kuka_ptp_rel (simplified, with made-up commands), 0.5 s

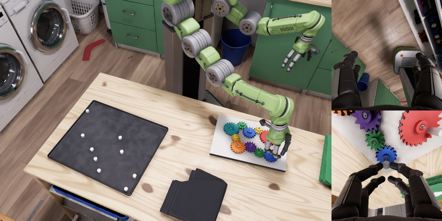R joints -7 52 4 51 144 112 54, 736 -122 81, 25 3 -97, -11 99 0, 12, tips 18 -15 146, 18 14 147, -18 9 146, -18 -11 145. L joints 26 -35 91 61 71 -160 135, 397 350 97, 0 0 -100, 0 -100 0, 126, tips 18 74 147, 18 -74 147, -18 -74 147, -18 74 147. Torso joints 637. Base. Camera 1037 -808 1148, -55 30 -78, 52 85 -4

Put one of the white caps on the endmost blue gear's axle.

R: PTP_REL {A1 0.13, A2 -0.33, A3 0.12, A4 0.28, A5 -0.01, A6 0.09, A7 -0.17}
R: GRIP(0.0)
